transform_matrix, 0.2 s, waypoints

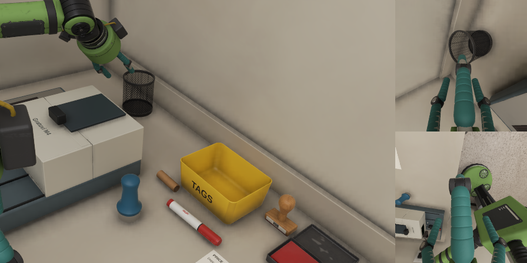R 408 70 299, 0 0 -100, 0 -100 0, 102. L 379 802 135, 24 64 -73, 25 -77 -59, 56. Camera 575 -147 602, 2 83 -55, 99 6 12
right matrix: 1.000 0.001 0.001 0.408 0.001 -1.000 0.001 0.070 0.001 -0.001 -1.000 0.299; gripper: 0.102
left matrix: 0.940 0.246 0.236 0.379 0.041 -0.769 0.638 0.802 0.339 -0.590 -0.732 0.135; gripper: 0.056

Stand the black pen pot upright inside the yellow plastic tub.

right matrix: 1.000 0.001 0.000 0.407 0.001 -1.000 0.001 0.070 0.001 -0.001 -1.000 0.299
left matrix: 0.940 0.247 0.237 0.381 0.041 -0.768 0.639 0.813 0.340 -0.591 -0.732 0.121
